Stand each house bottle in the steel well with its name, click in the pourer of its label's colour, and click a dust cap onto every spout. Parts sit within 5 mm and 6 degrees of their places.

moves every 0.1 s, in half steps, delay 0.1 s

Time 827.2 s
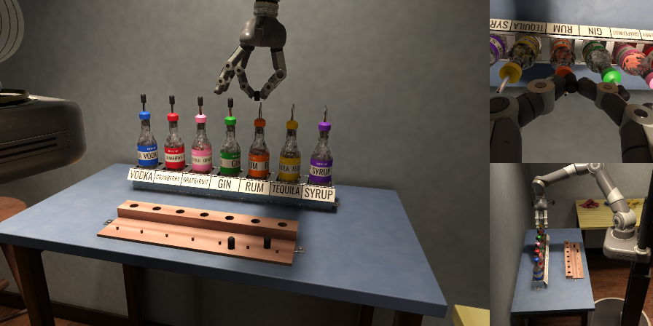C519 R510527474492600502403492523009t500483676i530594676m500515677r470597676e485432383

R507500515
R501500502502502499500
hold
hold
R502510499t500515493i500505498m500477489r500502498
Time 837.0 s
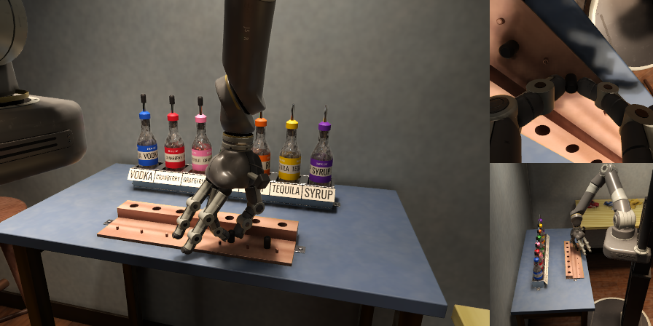C519 R495592407494600497413493452010t500482675i530607671m500515677r470603672e497443351

R522448541500512500500i500499501r500496502e489484497
R530434555498518501500r500496502
R535430562499520503500
R536430566501520502500
R536428566500520500500i500501499r500498500
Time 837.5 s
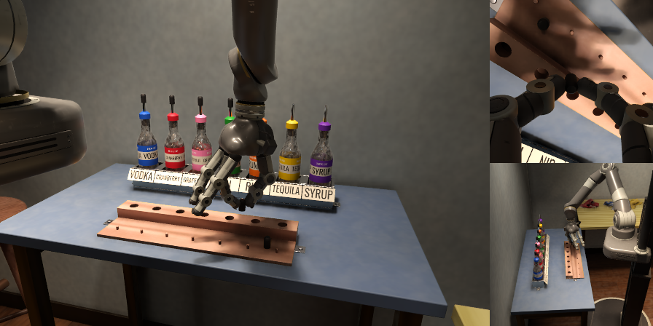C519 R502578419493600497407492464010t500482675i530607671m500515677r470597676e493438353

R536428566500520500500
R536430568500522500500e495492523
R538430568500522500500i500497501
R538432566500522500500
R536430568502522499500i500495503
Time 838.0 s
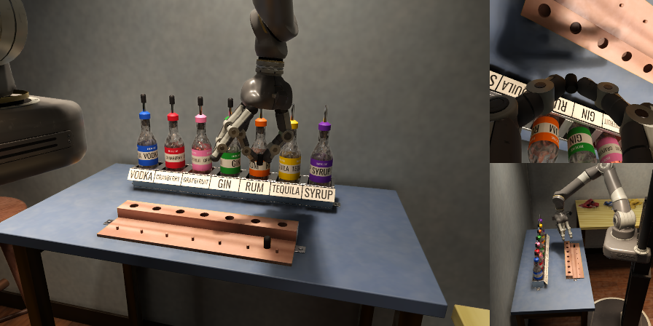C519 R512558437492600498402492483010t500482675i530607671m500515677r470595676e491435360

R536430568500520500500i500494503
R538432566500520500500
R540434567500522500500
R540434567499522498500i500496501m500491497e501512548
R541440569499522498500
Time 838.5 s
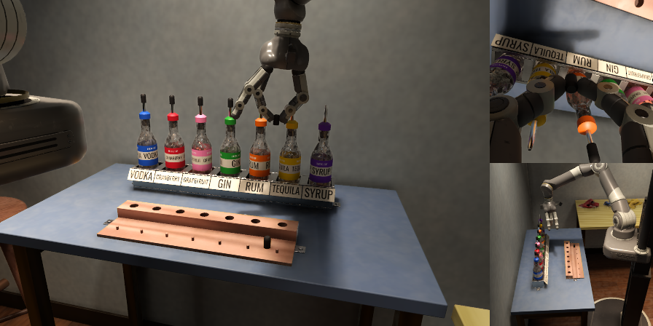C519 R522538456491600500400491504010t500482675i530599675m500515677r470595676e489434372

R543450568502522499500t500507497i500497501
R538470559502520499500
R528488542499514498500
R515498522499508498500
hold
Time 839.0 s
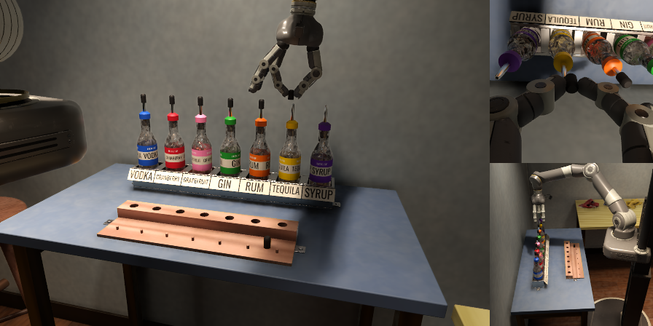C519 R532527473492600502403492523010t500483675i530595676m500516678r470595676e490441387

hold
hold
R503506497t500509497i500502499m500485494r500502499
R505510494501500502500t500520491i500506497m500469484r500506498
R503512495t500531483i500505498m500454470r500505498
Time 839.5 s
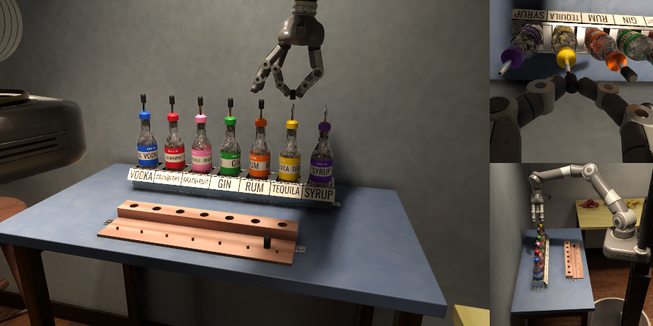C519 R533527473492600502403492524010t500483675i530595676m500516678r470595676e490441387

R501512497t500533481i500502500m500451467r500501500
R500518500t500533481i500498501m500451467r500497501
R498524501i500496502r500496502
R500528500
R500528500i500498501r500498501
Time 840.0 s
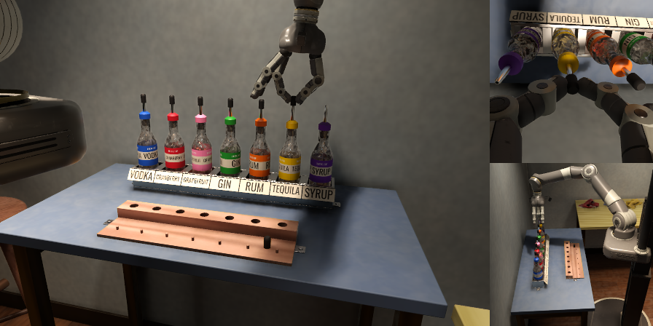C519 R534532473491600502403491524007t500485674i530597675m500515677r470597675e492443387

R500528500
R497530499
R498528501t500530483i500499500m500450466r500499500
hold
hold
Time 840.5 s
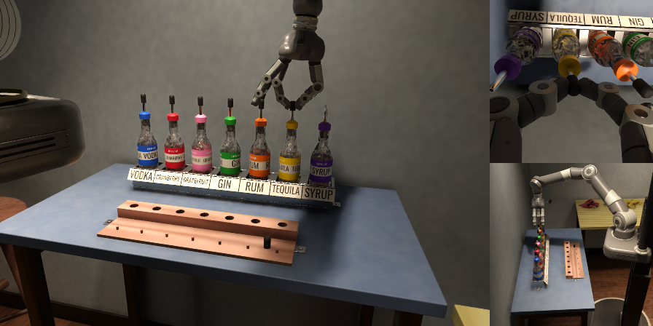C519 R534535473492600503403492524006t500486673i530595676m500516677r470595676e492444387

R497504499
R499484498
R500482500
hold
hold
